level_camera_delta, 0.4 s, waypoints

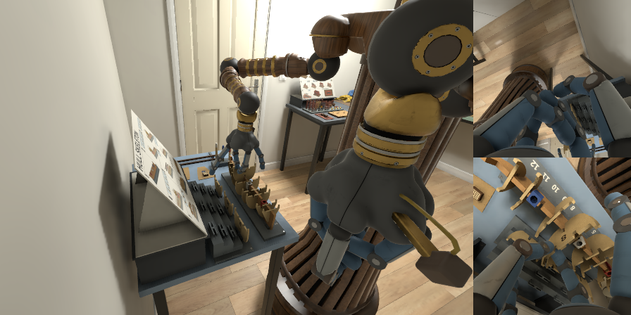R 28 506 808, -8 100 -3, 39 0 -92, 0, tips 0 -9 178, 115 0 177, 0 10 178, -117 0 177. L 161 288 212, 1 100 0, -73 1 -68, 4, tips 0 16 166, -25 0 113, -1 -7 177, 15 0 151. Base. Camera 645, 2 49 87, 100 -4 0

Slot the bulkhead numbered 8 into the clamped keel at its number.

R501509500500500500500t500513491i501500500m500480486r499500500 L500500500500500500501t500501503i499500500m500499499r502500498 B500500500
